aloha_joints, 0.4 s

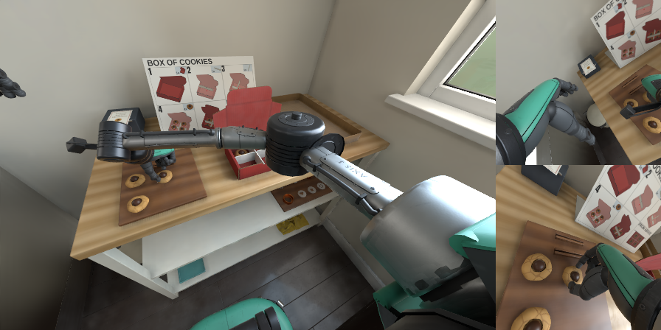R joints 90 1 -91 74 46 -90 95, 562 90 33, -1 0 -100, 94 -34 -1, 20, tips 16 22 123, 16 70 124, 7 44 67, -10 41 59, -21 40 54. L joints 101 62 -62 103 74 -90 37, 544 278 284, 1 -1 -100, -100 0 -1, 96, tips 15 12 123, 21 -106 124, 4 -106 125, -13 -107 122, -28 -104 102. Torso joints 227. Base. Camera 144 -30 430, 65 -27 -71, -34 -94 5
[1.762, 1.087, -1.085, 1.797, 1.298, -1.565, 0.645, 1.00, 0.015, 0.012, 0.123, 0.021, -0.106, 0.124, 0.004, -0.106, 0.125, -0.013, -0.107, 0.122, -0.028, -0.104, 0.102, 1.568, 0.013, -1.583, 1.297, 0.794, -1.566, 1.651, 0.21, 0.016, 0.022, 0.123, 0.016, 0.070, 0.124, 0.007, 0.044, 0.067, -0.010, 0.041, 0.059, -0.021, 0.040, 0.054, 0.227, 0.000, 0.000, 0.000]

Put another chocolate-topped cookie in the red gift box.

[1.762, 1.087, -1.085, 1.796, 1.298, -1.565, 0.645, 1.00, 0.015, 0.012, 0.123, 0.021, -0.106, 0.124, 0.004, -0.106, 0.125, -0.013, -0.107, 0.122, -0.028, -0.104, 0.102, 1.578, 0.013, -1.572, 1.300, 0.801, -1.577, 1.644, 0.15, 0.015, 0.024, 0.124, 0.015, 0.067, 0.125, 0.007, 0.043, 0.075, -0.010, 0.040, 0.066, -0.022, 0.039, 0.060, 0.227, 0.000, 0.000, 0.000]
